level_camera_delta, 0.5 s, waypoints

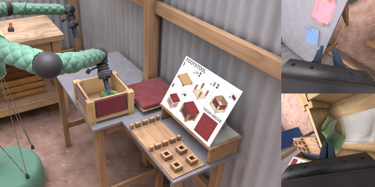R -180 938 1525, 22 89 -40, -40 45 80, 2. L -504 933 2337, 21 90 -37, -58 42 69, 30. Base. Camera 1103, 0 53 85, 100 -1 0

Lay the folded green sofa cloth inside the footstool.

R458558577522500512502 L500500500500500500500 B500500500
